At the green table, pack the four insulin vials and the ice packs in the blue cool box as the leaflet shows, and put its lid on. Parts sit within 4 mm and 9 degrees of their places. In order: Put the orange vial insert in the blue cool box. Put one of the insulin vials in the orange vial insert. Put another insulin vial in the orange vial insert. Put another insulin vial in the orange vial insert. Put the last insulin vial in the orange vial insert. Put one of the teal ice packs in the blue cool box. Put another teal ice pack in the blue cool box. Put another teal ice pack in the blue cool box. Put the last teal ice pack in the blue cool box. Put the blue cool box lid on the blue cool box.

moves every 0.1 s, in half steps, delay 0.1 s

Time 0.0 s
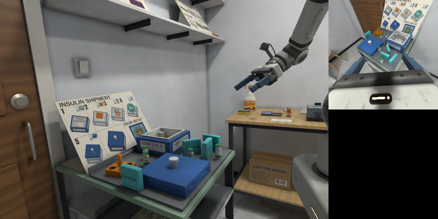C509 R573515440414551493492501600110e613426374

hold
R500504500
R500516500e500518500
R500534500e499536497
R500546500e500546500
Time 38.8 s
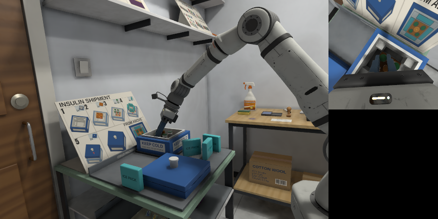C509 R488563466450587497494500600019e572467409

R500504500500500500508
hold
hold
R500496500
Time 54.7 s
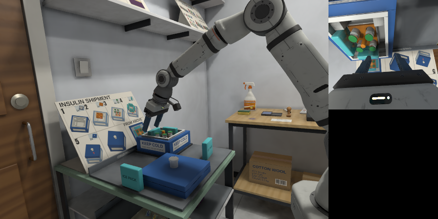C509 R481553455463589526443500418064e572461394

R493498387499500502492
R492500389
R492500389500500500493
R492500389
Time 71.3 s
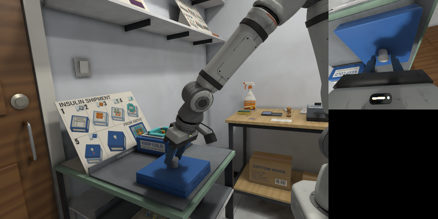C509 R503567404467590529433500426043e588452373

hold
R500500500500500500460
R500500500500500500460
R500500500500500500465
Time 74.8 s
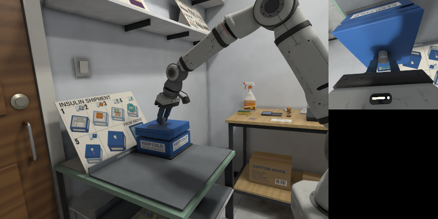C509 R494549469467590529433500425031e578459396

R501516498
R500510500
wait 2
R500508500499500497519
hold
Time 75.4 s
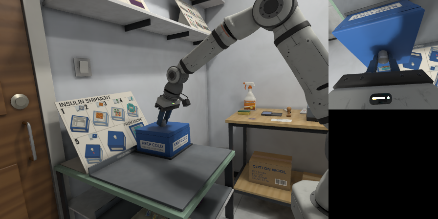C509 R494550469467590529433500425031e578459397

hold
hold
hold
hold
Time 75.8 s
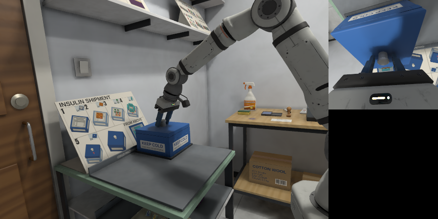C509 R494551469468590529433500425050e577460397

R500490500500500500505
R502470501
R508444495500500500510
R517420484
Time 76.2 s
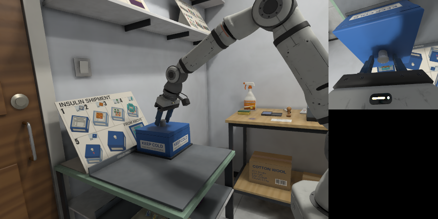C509 R494547469468590529433500425059e579458395

R526408476500500500512
R531404472
R530418474500500500506
R522440480
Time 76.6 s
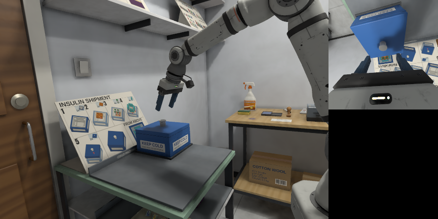C509 R500528464467590529433500425079e589453387

R512464489
R505486496
hold
hold
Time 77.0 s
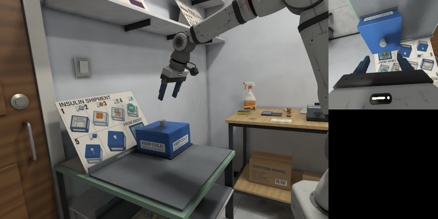C509 R502521461468590529433500425080e591452385

hold
hold
hold
hold
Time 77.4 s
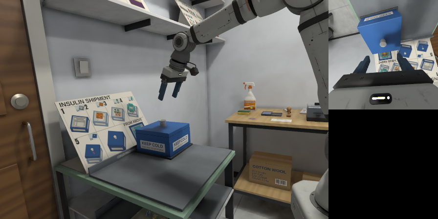C509 R502521462468590529433500425080e591452386

hold
hold
hold
hold
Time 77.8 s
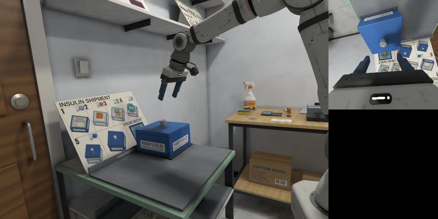C509 R502521462468590529433500425080e591452386

done
